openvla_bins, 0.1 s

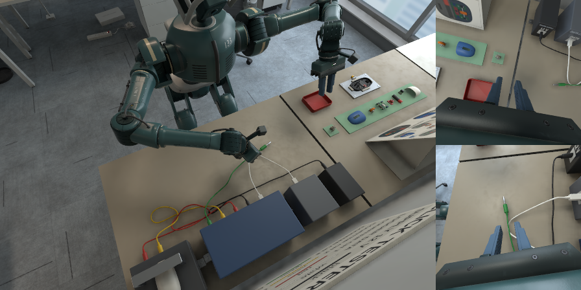R 131 15 825, 45 10 88, 62 68 -40, 27. L 409 -206 839, 19 78 60, -90 39 -21, 27. Base. Camera 813, 0 -49 -87

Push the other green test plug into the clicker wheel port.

134 127 137 128 128 128 62 128 128 128 128 128 128 62 128 128 128
